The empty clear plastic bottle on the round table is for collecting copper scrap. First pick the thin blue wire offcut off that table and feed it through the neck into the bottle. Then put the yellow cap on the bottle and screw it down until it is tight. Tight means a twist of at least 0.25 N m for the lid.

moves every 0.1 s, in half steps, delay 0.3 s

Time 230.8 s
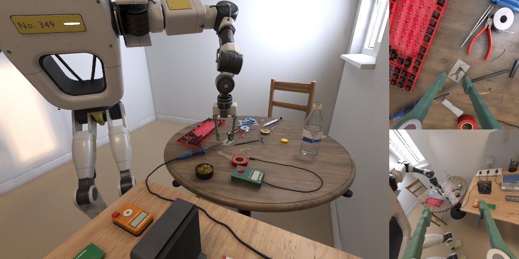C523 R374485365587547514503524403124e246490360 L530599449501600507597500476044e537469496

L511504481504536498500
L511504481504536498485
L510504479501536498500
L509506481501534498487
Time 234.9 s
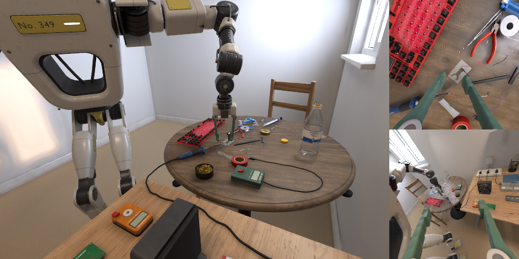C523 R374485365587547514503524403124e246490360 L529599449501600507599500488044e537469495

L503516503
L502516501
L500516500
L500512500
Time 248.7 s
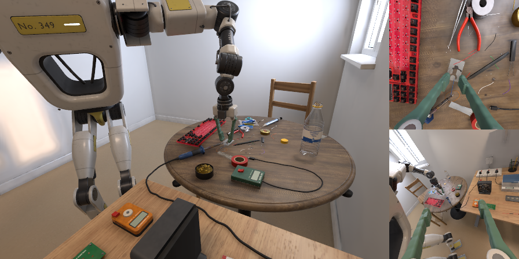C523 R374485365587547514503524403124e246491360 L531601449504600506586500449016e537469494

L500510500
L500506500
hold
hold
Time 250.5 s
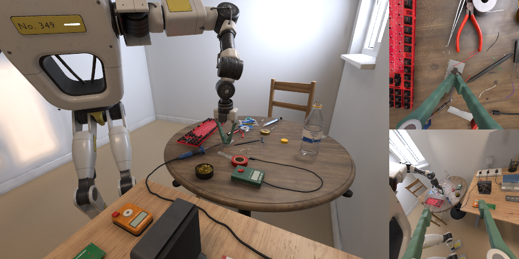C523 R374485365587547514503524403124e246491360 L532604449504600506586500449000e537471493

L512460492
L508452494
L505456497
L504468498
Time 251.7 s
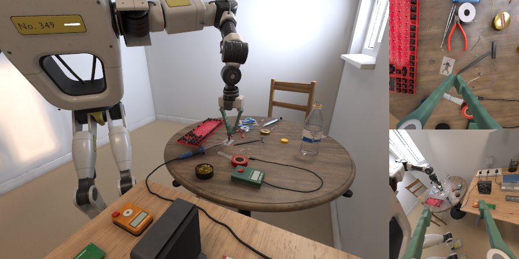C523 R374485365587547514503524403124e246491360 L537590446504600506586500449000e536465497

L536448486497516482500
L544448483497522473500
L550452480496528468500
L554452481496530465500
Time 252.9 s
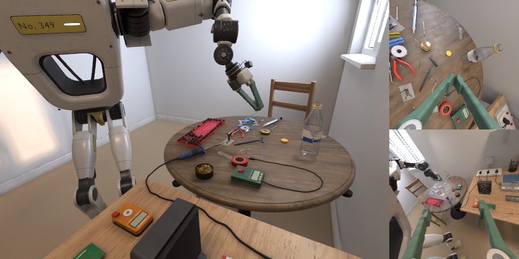C523 R374485365587547514503524403124e246491360 L565559435558580487536460416000e533455505

L544460483508520464500
L537464485508516470500e494494513
L529472488505512476500e496496510
L523478489504508480500
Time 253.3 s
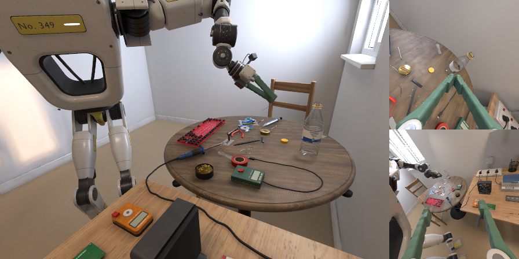C523 R374485365587547514503524403124e246491360 L576550431577561480508460409000e532453507

L519480490506508481500
L518480489505508483500
L521478489505508483500e505484476
L521478489505508483500e509488465
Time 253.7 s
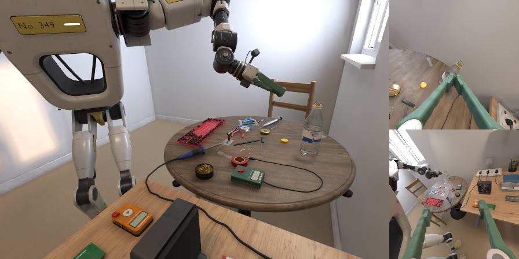C523 R374485365587547514503524403124e246490360 L583544428585548477495464407000e531452508

L521480489506506481500e514500459
L522480487506506481500
L522480487505506483500
L526478488506506481500
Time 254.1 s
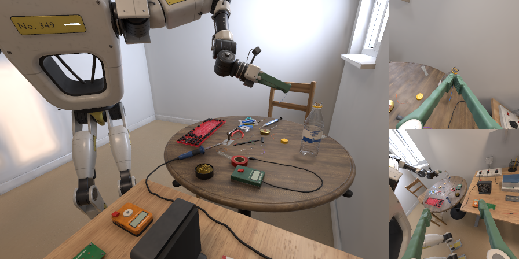C523 R374485365587547514503523403124e246491360 L587540427589538474485470406000e533449503

L533478486507506477500
L542476486507506474500
L544478486508504473500
L550480483509504471500
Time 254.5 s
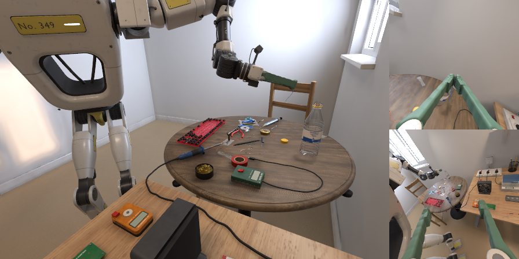C523 R374485365587547514503524403124e246491360 L592536424592527472478478405000e535453496

L553484480508504473500
L546492481507504480500
L534498485503502487500
L522500490
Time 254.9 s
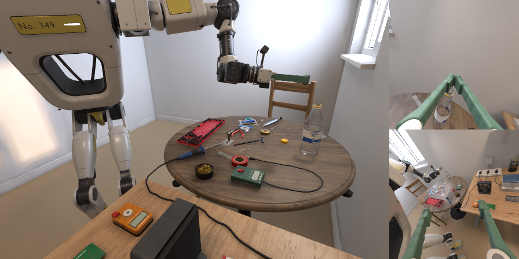C523 R374485365587547514503524403124e246491360 L602531421595511470471489405000e537466494

L510500495501500498500
L503500497
hold
hold
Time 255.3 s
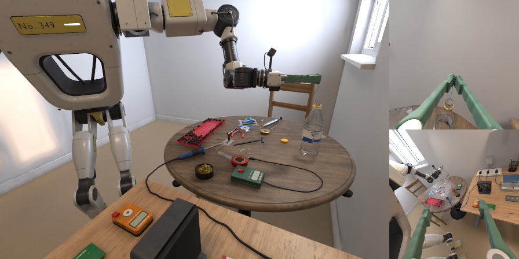C523 R374485365587547514503524403124e246491360 L609531419595503469469494405000e537473493

hold
L507502498
L514504493
L519508490
L519514490
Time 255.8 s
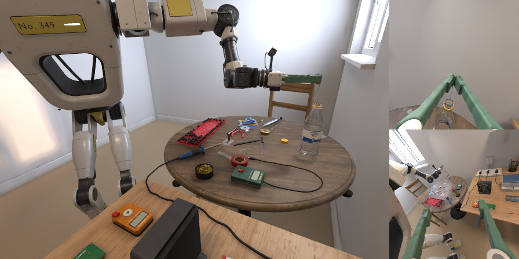C523 R374485365587547514503524403124e246491360 L609531418595503469469494405000e537473493

L511522494
L503526497
L497530500
L496532502
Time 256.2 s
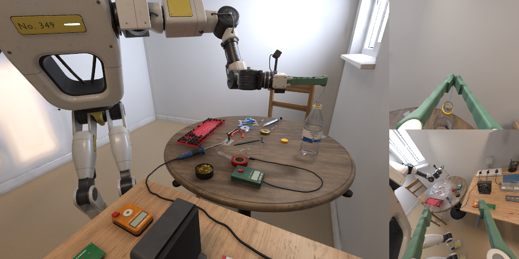C523 R374485365587547514503524403124e246491360 L612533417595503469469494405000e537475493

L495532503
L495530503
L496524502
L497516500
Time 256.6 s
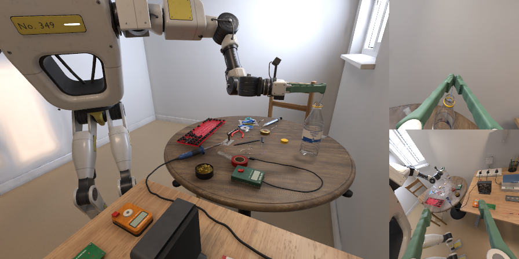C523 R374485365587547514503524403124e246491360 L612540416595503469469495405000e537481492

hold
hold
hold
L500500500500500500510
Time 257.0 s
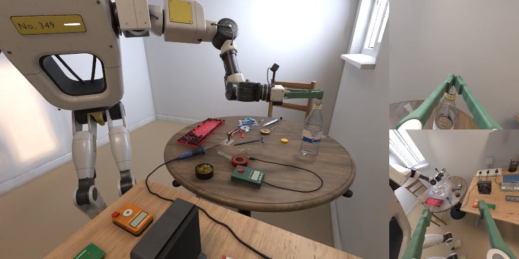C523 R374485365587547514503524403124e246491360 L612544417595503469469495405000e536487492

hold
L500500500500500500505
hold
hold
hold
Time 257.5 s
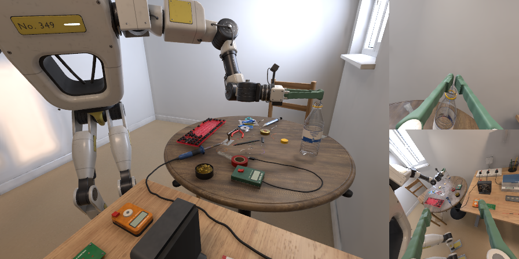C523 R374485365587547514503524403124e246491360 L611545417595503469469495405011e536487492

L497500500500500500504
L497498500
L493496502500500500504
L489492504
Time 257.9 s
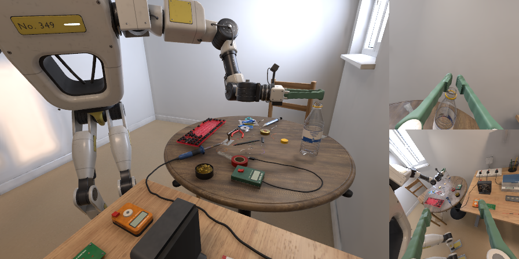C523 R374485365587547514503524403124e246491360 L611544417595503469469495405011e536487492

L482492508502500501540
L477496514502500504500
L475508523502498510500
L474526530505498518500
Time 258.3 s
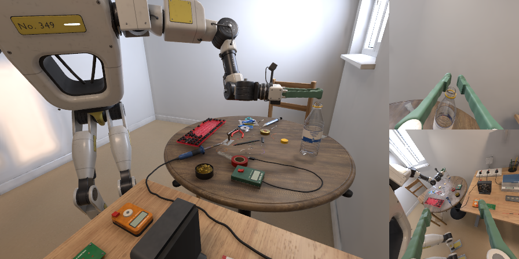C523 R374485365587547514503524403124e246491360 L609543417595504469469495405019e536486492

L477540533507496522500
L481548534507496525500
L484554534509496526500
L485556535509496526500
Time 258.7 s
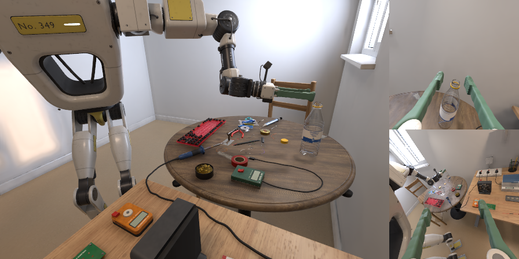C523 R374485365587547514503524403124e246491360 L604547423594514470471495405056e537479493

L484554534509496526500
L484554534509496526500
L484558536509496529500
L484570539511496533500
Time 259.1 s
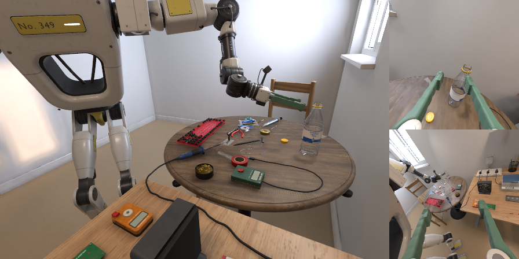C523 R374485365587547514503524403124e246491360 L600558430591533474475495403056e537467494

L483580544511494536500
L484580542512494535500
L487572533512496529500
L490558521507496522500
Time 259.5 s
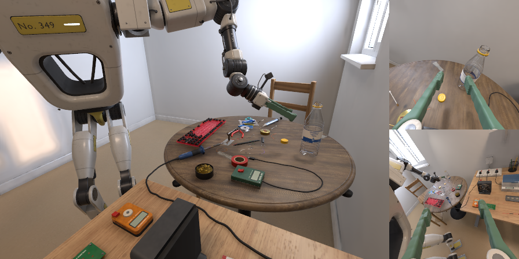C523 R374485365587547514503524403124e246491360 L597572438582553480478497402056e537460494

L494544513505498515500
L498526506
L500512500
hold
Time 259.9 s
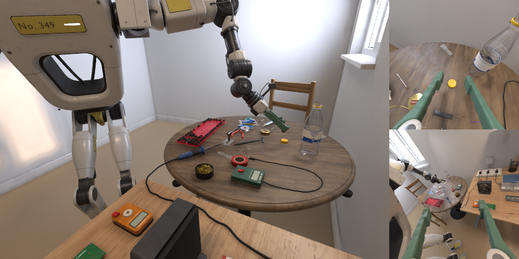C523 R374485365587547514503524403124e246491360 L594587444571569486482499402056e537463494

hold
hold
L501506498
L508514497
L515524495
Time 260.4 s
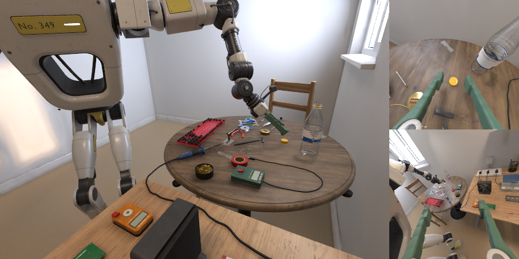C523 R374485365587547514503524403124e246491360 L594589445570570487481500402056e537465494

L519530493500498500497
L517534493
L512532495500500500493
L507528498
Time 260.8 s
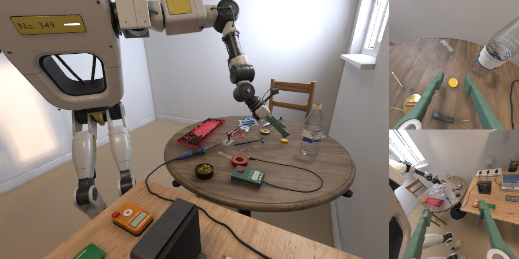C523 R374485365587547514503524403124e246491360 L597593444570570487482500402056e537468494

L503522500500500500497
L500516500
L497510500
L500504500
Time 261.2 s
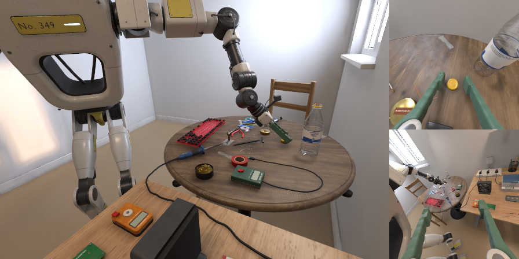C523 R374485365587547514503524403124e246491360 L599600443570570487482500402047e537476493

hold
L500500500
hold
L500500500500500500460
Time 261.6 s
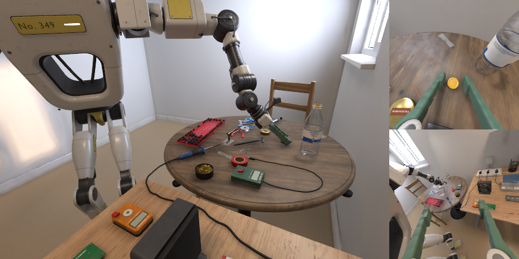C523 R374485365587547514503524403124e246491360 L599602443570570487482500402046e537478492

L500500500500500500460
L500500500500500500460
L500500500500500500461
hold
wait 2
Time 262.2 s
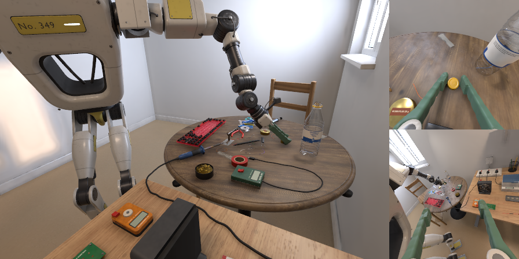C523 R374485365587547514503524403124e246491360 L599602443570570487482500402031e537479492

hold
L500494500
L500484500
L501472498
L498460496500502500500
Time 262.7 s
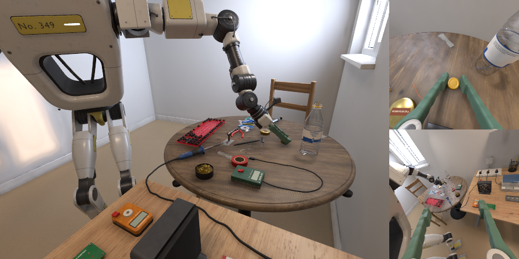C523 R374485365587547514503524403124e246491360 L599602443570570487482500402030e537479492

L494442489500504497500
L490428481498504496500
L488416474497504495500
L486408467498506493500
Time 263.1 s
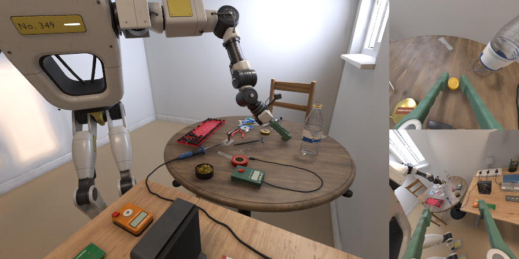C523 R374485365587547514503524403124e246491360 L599596443570570487482500402030e537473493

L483402461499508492500
L483400459498508490500
L485402460498508490500
L487406460498508490500e487454515
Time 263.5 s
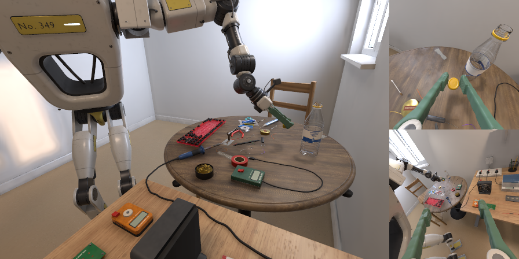C523 R374485365587547514503524403124e246491360 L596578437572567483478499403030e537459494

L495416461498506493500
L502430467498504493500
L507450477498504496500
L510468482498502496500
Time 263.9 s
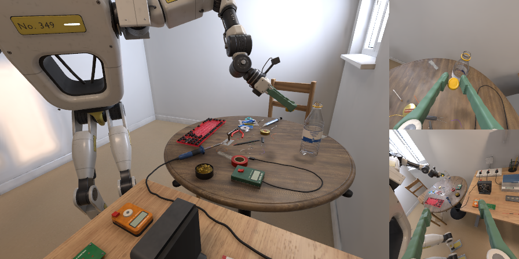C523 R374485365587547514503524403124e246491360 L593556428576561477472500404030e534447497

L509482489
L507494495
hold
L501500498
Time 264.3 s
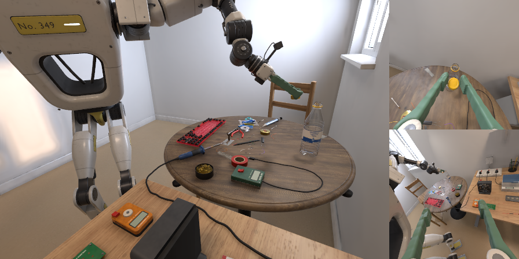C523 R374485365587547514503524403124e246491360 L593545423577558475469500405030e533442498

hold
hold
L511502496498502493500
L522504493495502485500
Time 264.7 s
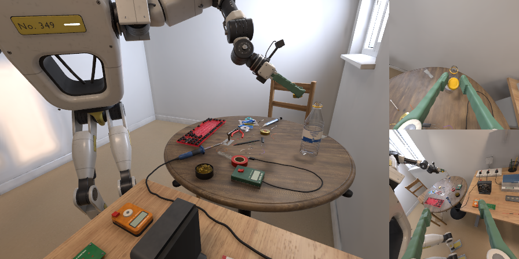C523 R374485365587547514503524403124e246491360 L595543422578558475469500405030e533442498

L530506489493500478500
L535504488491500474500
L536504489491500474500
L535506491490502475500
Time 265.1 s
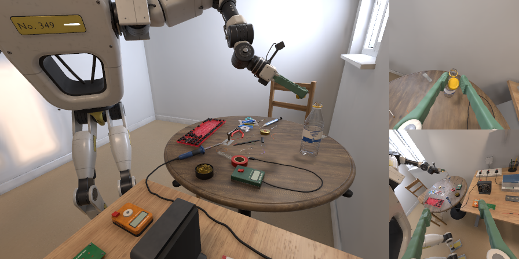C523 R374485365587547514503524403124e246491360 L598544421582551473469500405030e533444497

L531508492492502479500
L522510496
L514510496498500496500
L510506495
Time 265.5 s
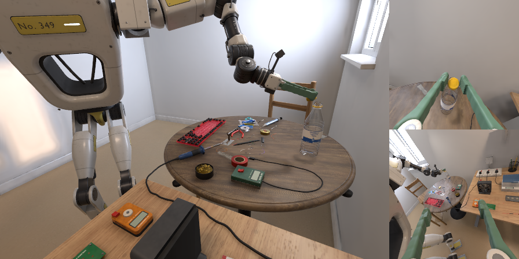C523 R374485365587547514503524403124e246491360 L606545418589534470469499405030e536454494

L511504494500500503500
L511502494503500508500
L510502495505500515500
L507504498507500522500
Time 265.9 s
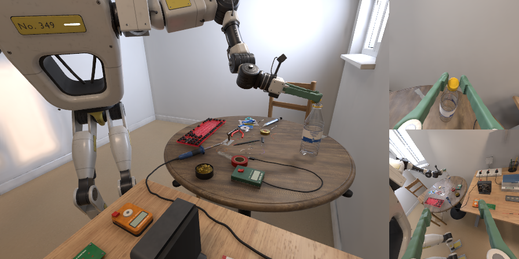C523 R374485365587547514503524403124e246491360 L609547417590531470469499405030e537460493

L506506500510500528500
L507504501511500530500
L504506501509498532500
L504506501511498530500
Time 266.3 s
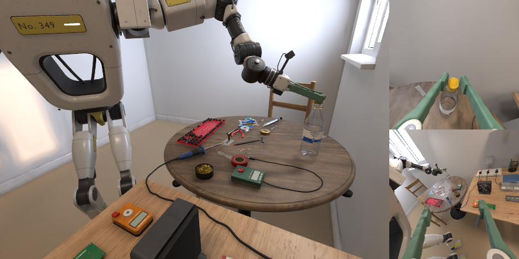C523 R374485365587547514503524403124e246491360 L611548416586543471468499405030e537456494

L503506500510500528500
L502506501509500524500
L500506500505500515500
L497506500503500508500
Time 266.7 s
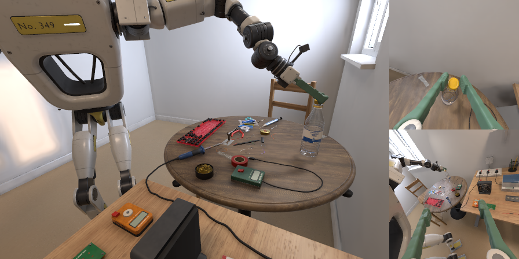C523 R374485365587547514503524403124e246491360 L612549416574563475469499405030e536453495

hold
L500502500
hold
hold
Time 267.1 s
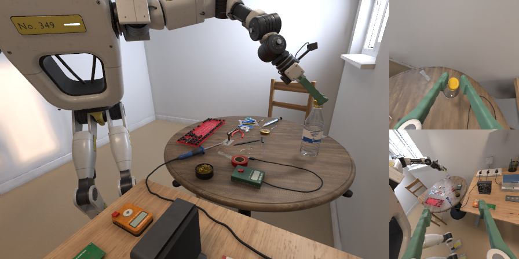C523 R374485365587547514503524403124e246491360 L612550416567571478469499405030e536455494

L502502501500500500508
hold
L500502500500500500528
hold
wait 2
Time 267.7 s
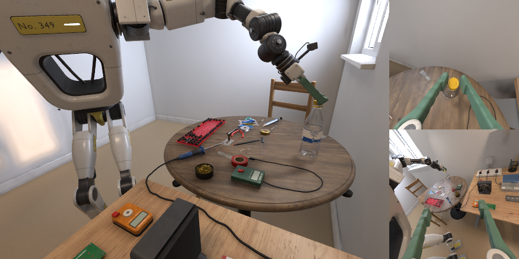C523 R374485365587547514503524403124e246491360 L612550416567571477469499405030e536455494

L500500500498500499513
L500502500498500496500
L500506500499500492517
L501512498496500486500
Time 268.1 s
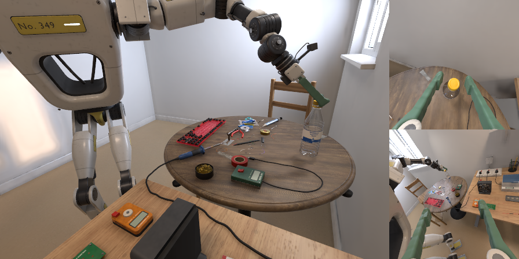C523 R374485365587547514503524403124e246491360 L612550416567571478469500405058e536455494

L501518498493500481515
L503522497490502472500
L501528498489502467500
L501534498491500468500
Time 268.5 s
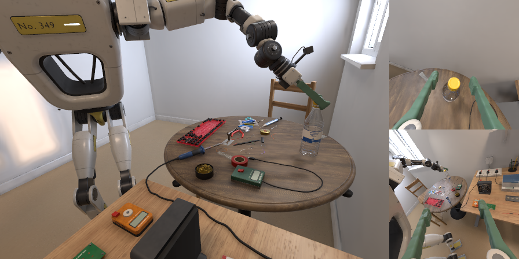C523 R374485365587547514503524403124e246491360 L612552416573565476469500405085e536456494

L503538500490500472497
L503550500493500478500
L503558500495502482500
L503566500496502489500
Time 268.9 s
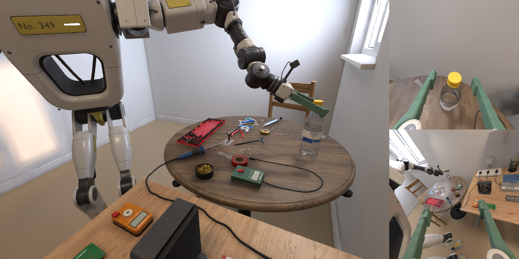C523 R374485365587547514503524403124e246491360 L612559416585545472468500405093e537463493

L504566498
L504558498
L503546497498500499488
L501528498
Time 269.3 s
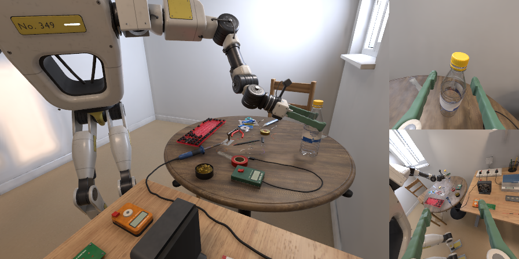C523 R374485365587547514503524403124e246491360 L613572416589535470468500405090e537482491

L500516500
hold
hold
hold
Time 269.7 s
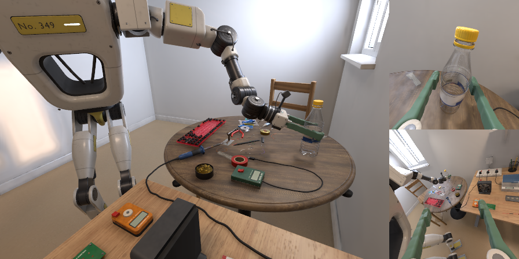C523 R374485365587547514503524403124e246491360 L614581416589534470468500405078e534494490

L500500500500500500477
hold
hold
hold
hold
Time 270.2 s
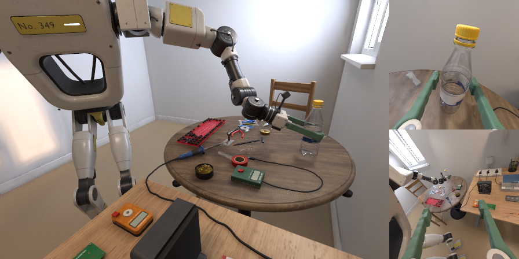C523 R374485365587547514503524403124e246491360 L614581416589534470468500405078e534494490

hold
hold
hold
L500500500500500500493
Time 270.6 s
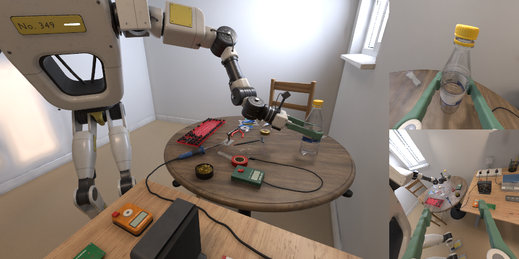C523 R374485365587547514503524403124e246491360 L614581416589534470468500405057e534494490

hold
hold
hold
hold
